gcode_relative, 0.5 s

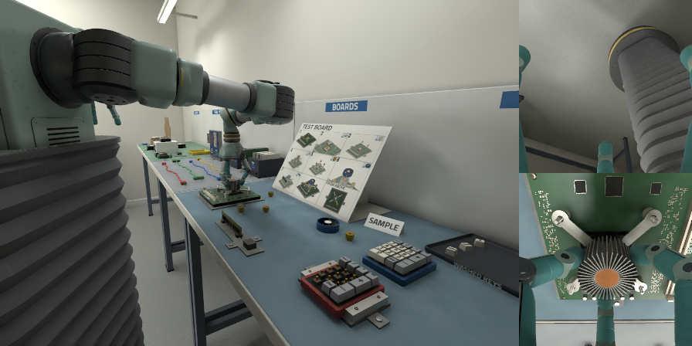R 502 -363 58, 0 0 -100, 1 100 0, 47, tips 0 -30 146, 28 17 146, -27 16 146. L 444 90 283, 0 0 -100, 0 -100 0, 142, tips 0 82 147, 71 -41 147, -71 -41 147. Base. Camera -410 -476 300, 97 2 -22, 1 -100 -1

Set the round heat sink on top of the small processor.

T1 G91 G1 X-0.2 Y-0.6 Z-1.6 A0.0 B0.0 C0.0 S52.5
T1 M100 (thumb) 0.0 -24.0 8.7
T1 M100 (index) 31.6 15.7 14.2
T1 M100 (middle) -30.1 16.2 13.5
